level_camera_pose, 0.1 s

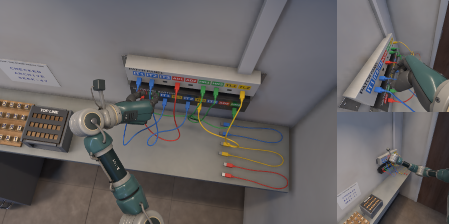R -61 869 417, 21 60 77, 97 -1 -26, 7, tips 10 33 123, 15 65 125, 7 45 63, -10 43 56, -22 42 51. Base. Camera 2076, 0 93 38, 100 0 0
R485717354521560577597499474007t500500500i500500500m500500500r500500500l500500500 B500500500

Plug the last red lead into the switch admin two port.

R483715342521560577597499474009t504497501i500499500m500499506r500498506l500499503
